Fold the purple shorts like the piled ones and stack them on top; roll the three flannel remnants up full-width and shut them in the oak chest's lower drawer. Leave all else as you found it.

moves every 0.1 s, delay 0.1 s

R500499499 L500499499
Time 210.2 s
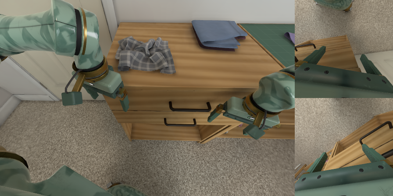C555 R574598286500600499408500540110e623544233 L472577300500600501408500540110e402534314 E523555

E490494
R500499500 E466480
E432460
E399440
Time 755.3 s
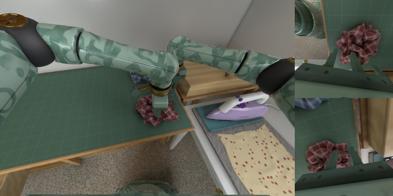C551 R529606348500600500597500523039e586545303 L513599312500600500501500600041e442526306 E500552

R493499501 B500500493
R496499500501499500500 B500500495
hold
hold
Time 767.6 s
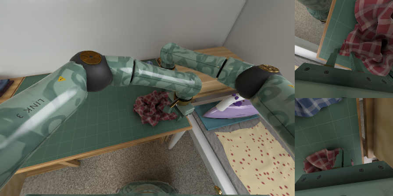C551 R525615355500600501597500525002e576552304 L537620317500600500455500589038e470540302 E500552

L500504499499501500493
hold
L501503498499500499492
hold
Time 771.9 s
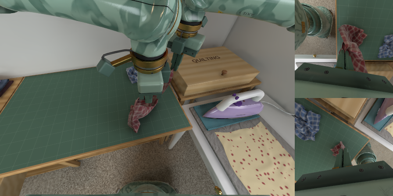C551 R528565337495600504582506443002e592516297 L502565300500600506496494600002e431502298 E500552

R501478484501514501500 L484479496502508500500
R499481480501515501500 L486481499502509500500
R499482479501515501500 L489482500502509500500
R499482480501515501500 L489482500502509500500
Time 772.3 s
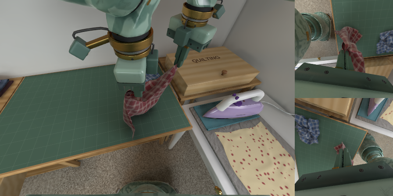C551 R528557330495600507568508427002e595508293 L496556300501600508508492599002e424498294 E500552

R498482480501515501500 L489481501502509500500
R498482479501514501500 L488482501501509500500
R498482479501514501500 L488482501501509500500
R499482479501515501500 L488482501502509499500
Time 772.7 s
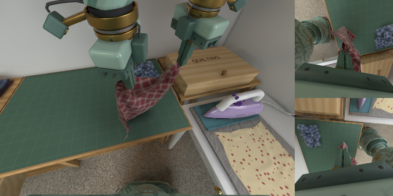C551 R528549322495599510551511415002e597500288 L491548300503599510521489597002e418496291 E500552

R499481480502515500500 L489482500502509499500
R498481480501515500500 L488482500502509500500
R498482479501515501500 L488482501502508500500
R499482479501514501500 L489482501502508500500
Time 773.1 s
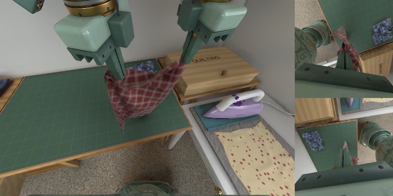C551 R527541313497599513530514406002e597491281 L486541301506599513533486593002e412496288 E500552

R499482479501514501500 L489482500502509500500
R499482479501515501500 L489481500502509500500
R498482480501515501500e498486486 L488482501501509500500
R499483481501514500500e498490490 L489483501501509500500
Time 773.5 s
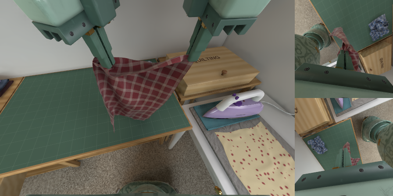C551 R527534305499599516509516402002e597483273 L481533301508599514545484588002e407495285 E500552

R499489488501509500500e499495495 L493489500
R500496495e500499498 L498496500501502500500
hold
hold
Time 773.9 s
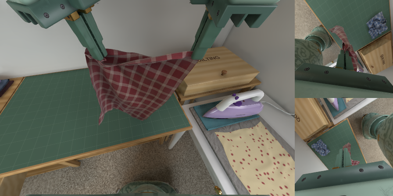C551 R526530301500598518499518402002e596481271 L479530301509598515550483585002e405495284 E500552

L500500499
hold
hold
hold
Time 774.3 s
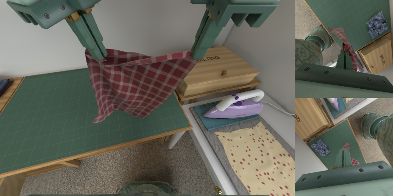C551 R527530301500598517499517402002e596481271 L479530301509598515550483585002e405495284 E500552

hold
hold
hold
hold
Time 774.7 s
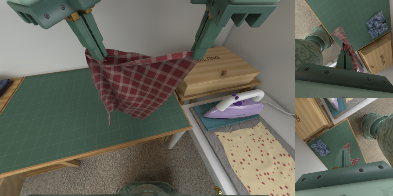C551 R526530301500598517499517402002e596481271 L479530301509598515550483585002e405495284 E500552

hold
hold
hold
hold
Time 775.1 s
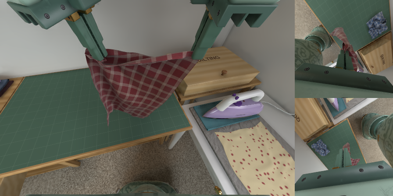C551 R526530301500598517499517402002e596481271 L479530301509598515550483585002e405495284 E500552

hold
hold
hold
hold
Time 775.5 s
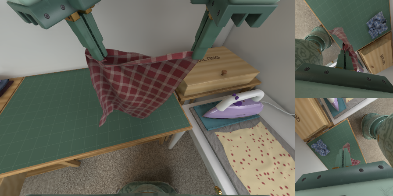C551 R526530301500598517499517402002e596481271 L479530301509598515550483585002e405495284 E500552

hold
hold
hold
hold
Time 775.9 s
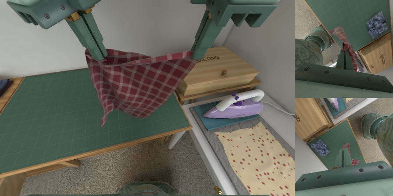C551 R526530301500598517499517402002e596481271 L479530301509598515550483585002e405495284 E500552

hold
hold
hold
hold
hold
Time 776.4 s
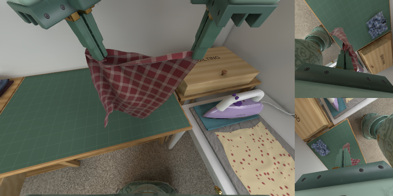C551 R526530301500598517499517402002e596481271 L479530301509598515550483585002e405495284 E500552

hold
hold
hold
hold
hold
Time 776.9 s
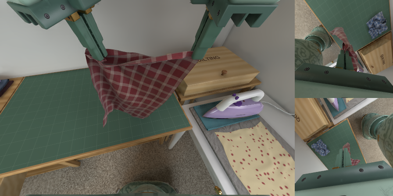C551 R526530301500598517499517402002e596481271 L479530301509598515550483585002e405495284 E500552

hold
hold
B500502501
B500508506
B499519513
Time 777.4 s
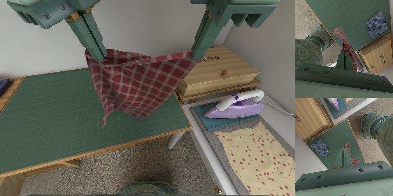C551 R526530301500598517499517402002e596481271 L479530301509598515550483585002e405495284 E500552

B499531521
B499541527
B498548533
B497553536
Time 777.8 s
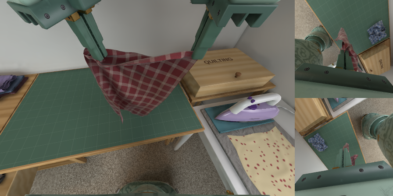C551 R526530301500598517499517402002e596481271 L479530301509598515550483585002e405495284 E500552

B497556538
B497556538
B498553536
B498547532
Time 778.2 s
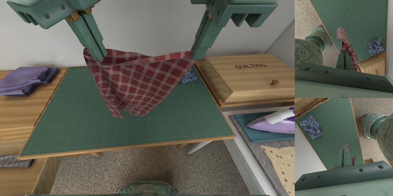C551 R527530301500598517499517402002e596481271 L479530301509598515550483585002e405495284 E500552

B498539527
B499529520
B500519513
hold
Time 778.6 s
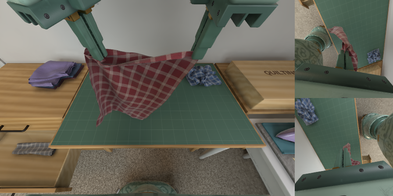C551 R527530301501598517499517402002e597481271 L479530301509598515550482585002e406495284 E500552

hold
hold
hold
hold
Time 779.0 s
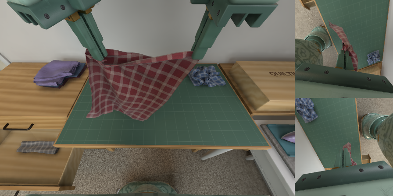C551 R526530301500598517499517402002e596481271 L479530301509598515551483585002e404495284 E500552

hold
hold
hold
hold
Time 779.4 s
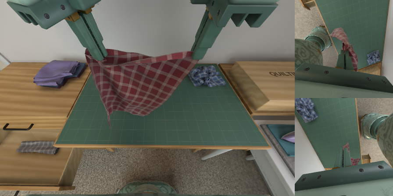C551 R526530301500598517499517402002e596481271 L479530301509598515551483585002e405495284 E500552

R500502487502500500500e504503501 L499502487502500499500
R500505475504500500500e508506502 L499505474503500498500
R500506468505500500500e507505501 L498505468504499498500
R500506468505500500500 L498505468504499498500
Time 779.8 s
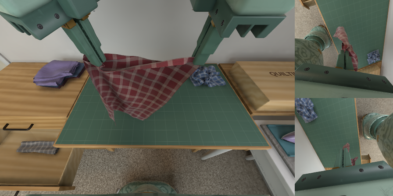C551 R526532296500598520499520402002e598482271 L479531296510598518550480584002e403495282 E500552

R500506470504500500500 L498506469504500497500
R500506470504500500500e501498495 L498506469503500497500
R500506469504499500500e500498497 L498505469503500498500
R500508471503499500500e498498500 L499507471503500499500
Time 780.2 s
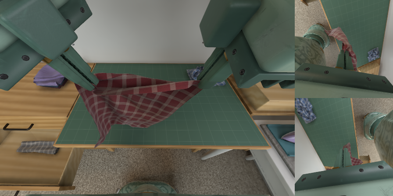C551 R526534283500596527499527404002e599481268 L478533284514596524549472583002e399493278 E500552

R500517480498500500500e496505511 L499517479499500501500
R500529490493500500500e496515522 L499529489494500503500
R500536497490500500500 L500536496491500504500
R500536497490500500500 L500536497491500505500
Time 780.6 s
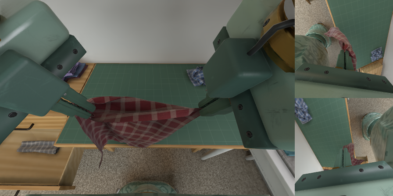C551 R526541275500596526499526404002e598483273 L477541275513596523549474583002e400492278 E500552

R500535494490500500500 L500534494492500505500
R500533496491500500500 L500533496493500504500
R500529510496500500500 L500529509
R500524524501500500500 L500524523500500500500
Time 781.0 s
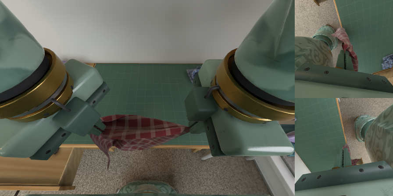C551 R526556273500599512499512401002e597491282 L477556273506599511550487586002e404498286 E500552

R500521529503500500500 L500521529503500498500
R500520530504500500500 L500520529504500498500
R500520530504500500500 L500520530504500498500
R501520531504500500500 L499520531503500498500
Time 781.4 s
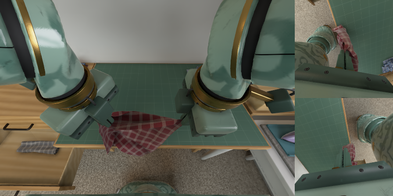C551 R526566284500599514500514401002e597500288 L478566284507599512550486585002e402508290 E500552

R501520531504500500500 L499521531503500498500
R500520531504500500500 L500521530504500498500
R500520531504500500500 L500520530504500498500
R501520531504500500500 L500520530504499498500
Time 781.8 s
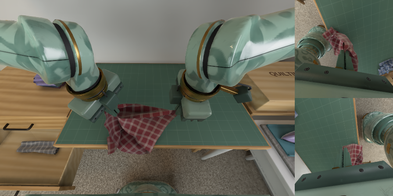C551 R526575296500598519500519402002e598509292 L477575296510598516550481585002e400520293 E500552

R501520531504500500500 L500520531
R500520532e503525507 L500520531503498499500
R500520532e501527507 L500520532502497500500
R500520532502500500500e499524506 L500520532502497500500
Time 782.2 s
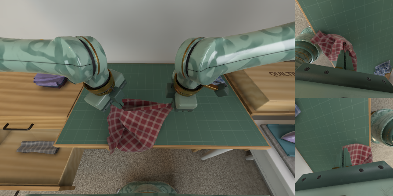C551 R526584309500597522500522403002e598519295 L477584309511597519548478585002e399529294 E500552

R501520532 L500520532502498499500
R501519532502500500500 L500520531502498499500
R500519532 L500520531502497499500
R500520532502500500500 L500520532
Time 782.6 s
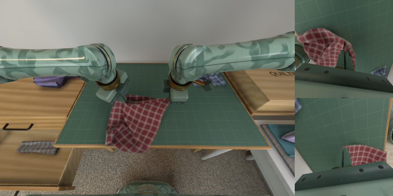C551 R527593322500597524500524403002e598528298 L478593322511597521545476586002e401537296 E500552

R501520532 L500520532502498499500
R501519532502500501500 L500519532502497499500
R501518534 L500518533
R500518536 L500518535501499500500
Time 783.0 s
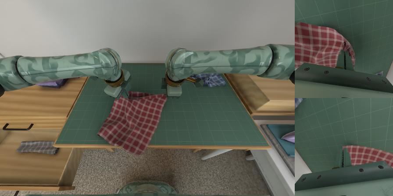C551 R527602335500597525500525403002e595536299 L478602335511597523542475587002e404544297 E500552

R500517537 L500517537
R501517537 L500517537
R501517537 L500517537
R501516534 L500515534
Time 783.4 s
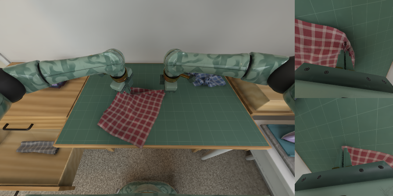C551 R527610350500597525500525403002e590544301 L478610350511597522541475588002e410550299 E500552

R500509522 L500509522
R500501509 L500502509
R500497502
L500498500501500500500
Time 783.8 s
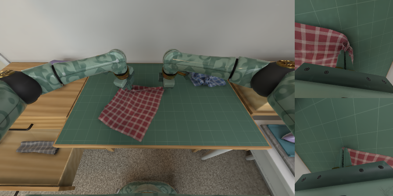C551 R527615359500597525500525403002e584548302 L478615359511597523541475588002e416553301 E500552

R500499500501500500500 L500499500
hold
hold
hold
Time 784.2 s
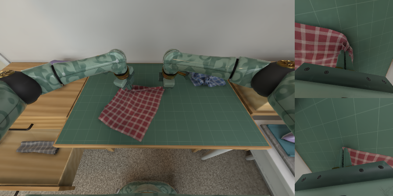C551 R527615359500597526500526403002e585548302 L478614359511597523541474587002e416553301 E500552

hold
L500499501500500500510
L500499502500500500523
L500499503
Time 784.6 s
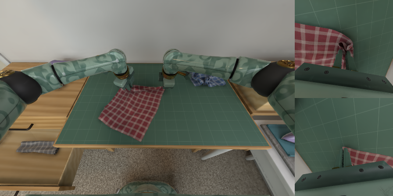C551 R527615359500597526500526403002e585548302 L478614360511597523541474587024e416553301 E500552

L500499503500499500504
L498493501499497500500
L496487500499496500503
L495483500499495501500
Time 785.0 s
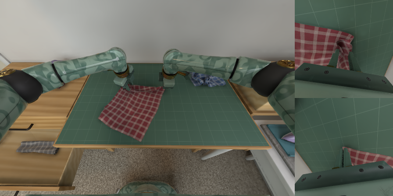C551 R527615359500597526500526403002e585548302 L477613360510597523539475589032e416553301 E500552

L495483499498494501504
L495484499498494501500
L494484500499494501504
L495484499498494501500
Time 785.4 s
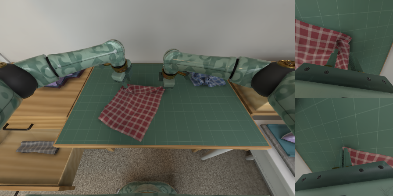C551 R527615359500597526500526403002e585548302 L475606360507597521532477592040e416548302 E500552

L495485499498494500500
L497491499
L499496500
hold
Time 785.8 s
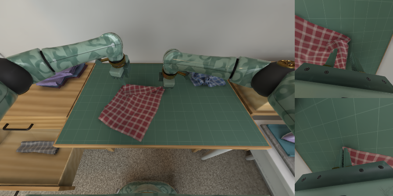C551 R527615359500597526500526403002e585548302 L473601360506598520526479594040e415545302 E500552

hold
R501500500500500500510 L499499498
R501500501500500500523 L498499497
R501501501 L497499496
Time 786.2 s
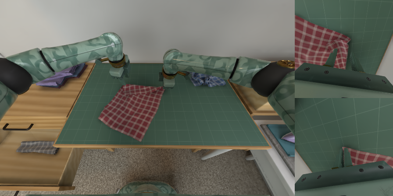C551 R527615359500597526500526403020e585548302 L473601360506598520526479594040e415545302 E500552

R501499500500500500507 L496499495
R500490497498502500500 L493499490499501501500
R500480494495503500508 L490499485498501501500
R499474492494503500500 L488499481498502501500
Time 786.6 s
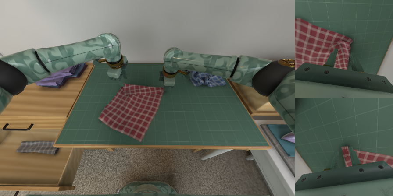C551 R527613359500597524498524403040e585547302 L471601357505598519527480594040e412544301 E500552

R498476490494504500500 L488500480497503500500
R490485479495505500500 L489502478497503501500
R482496468496505500500 L491504476497502501500
R478502462497505501500 L492505475497502501500
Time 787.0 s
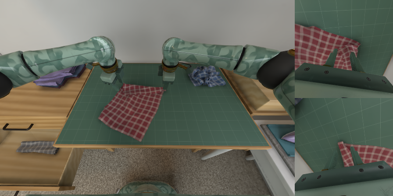C551 R524605352501599517492517402040e584541303 L466601349505599516530483594040e406544298 E500552

R476503462497506501500 L491505474497503501500
R477503462497506501500 L491505474497503501500
R476503462496505501500 L491505474496503501500
R476503461496505501500 L492505475496503501500
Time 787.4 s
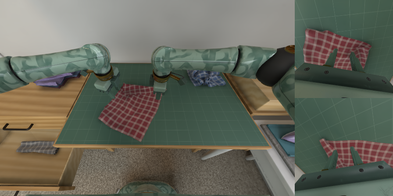C551 R515606337501599513484513402040e582539304 L462604338504599512534487593040e399544294 E500552

R477503462496506500500 L492505475497502501500
R477502462497506500500 L492505474497502501500
R476502462497505501500 L491504474497503502500
R476503461497505501500 L491504475497503502500
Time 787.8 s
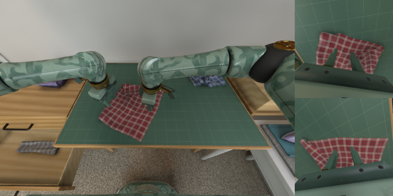C551 R505608321501600508475508403040e576537305 L459606328503600507538492592040e394545291 E500552

R476503461496506501500 L492505475497503501500
R476503461496506501500 L492505474497503501500
R477502462497505501500 L491505474497502501500
R477502462497505501500 L492505474496502501500
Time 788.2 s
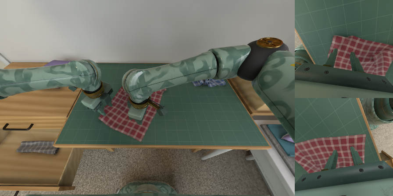C551 R495609305501600503467503405040e567536306 L455608317501600504542496591040e389545287 E500552

R478502464497505501500 L492505476497503501500
R486501477 L495502485498502501500
R495500491499501500500 L498500494
hold
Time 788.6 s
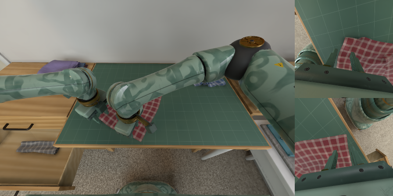C551 R488610293500600501462501407040e557536306 L453610310500600500544500590040e386545283 E500552

hold
hold
hold
R501506500500501500500 L500506501500503500500
R501512500500502500500 L499512503500506500500
